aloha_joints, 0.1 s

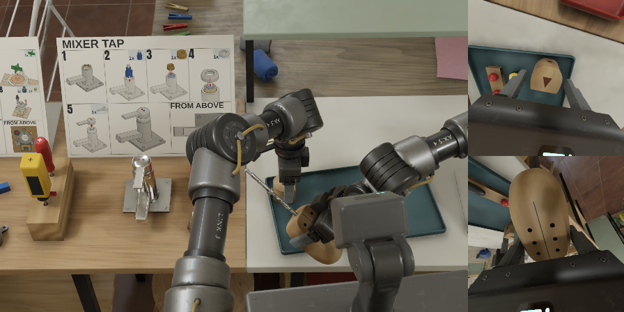R joints 102 14 -89 133 -70 -20 153, 425 20 139, 33 47 -82, -82 57 -1, 84. L joints 107 -8 -128 63 -61 32 69, 611 30 48, -1 0 -100, 100 -9 -1, 76. Torso joints 709. Base. Camera -462 226 1409, 65 -5 -76, -10 -99 -3
[1.861, -0.132, -2.227, 1.102, -1.059, 0.562, 1.197, 0.69, 1.788, 0.247, -1.548, 2.320, -1.214, -0.352, 2.667, 0.76, 0.709, 0.000, 0.000, 0.000]

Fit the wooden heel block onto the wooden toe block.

[1.831, -0.132, -2.229, 1.100, -1.046, 0.534, 1.200, 0.69, 1.791, 0.246, -1.547, 2.322, -1.215, -0.349, 2.672, 0.67, 0.710, 0.000, 0.000, 0.000]
